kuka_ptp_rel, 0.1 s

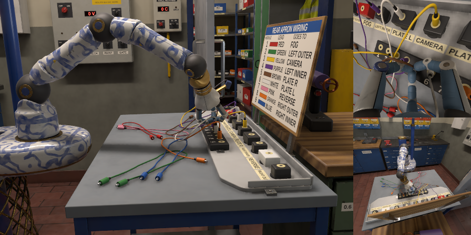R joints 8 48 -8 73 48 57 63, 696 -7 920, 32 48 -82, -12 -84 -53, 5, tips 0 -6 131, 12 6 132, -10 6 131. Torso joints 493. Base. Camera 520 -1176 1203, 3 97 -22, 100 -4 -3

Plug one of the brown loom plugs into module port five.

GRIP(24.1)
SET_thumb({thumb_x 0.0, thumb_y -1.6, thumb_z -1.1})
